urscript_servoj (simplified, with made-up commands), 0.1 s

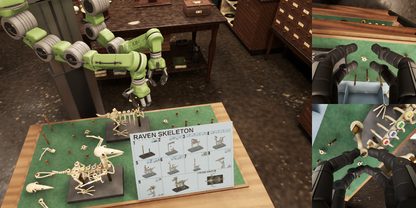R joints -28 54 25 24 136 128 -23, 622 100 219, 0 2 -100, -99 -10 0, 10, tips 18 -13 146, 18 13 146, -18 5 146, -18 -5 146. L joints 19 -18 68 72 129 148 -12, 489 300 182, 19 -9 -98, 44 90 0, 24, tips 18 20 147, 18 -20 146, -18 -19 146, -18 19 146. Torso joints 833. Base. Camera 1314 -307 979, -59 42 -69, 61 79 -4
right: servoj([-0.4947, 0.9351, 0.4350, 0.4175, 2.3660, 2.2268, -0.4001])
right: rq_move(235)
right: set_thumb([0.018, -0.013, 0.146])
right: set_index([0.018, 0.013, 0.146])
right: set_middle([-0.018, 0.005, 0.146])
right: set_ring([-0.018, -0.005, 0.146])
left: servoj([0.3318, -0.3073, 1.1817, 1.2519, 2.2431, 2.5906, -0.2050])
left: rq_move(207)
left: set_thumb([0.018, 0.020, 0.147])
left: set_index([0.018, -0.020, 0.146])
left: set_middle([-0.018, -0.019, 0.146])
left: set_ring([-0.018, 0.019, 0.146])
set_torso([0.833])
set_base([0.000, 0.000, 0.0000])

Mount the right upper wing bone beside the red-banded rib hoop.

right: servoj([-0.4972, 0.8933, 0.4670, 0.4347, 2.3574, 2.2404, -0.4063])
right: rq_move(255)
right: set_thumb([0.018, 0.005, 0.136])
right: set_index([0.018, -0.014, 0.131])
right: set_middle([-0.018, -0.020, 0.129])
right: set_ring([-0.018, 0.023, 0.128])
left: set_middle([-0.018, -0.020, 0.146])
left: set_ring([-0.018, 0.020, 0.146])
set_base([0.000, 0.000, -0.0002])
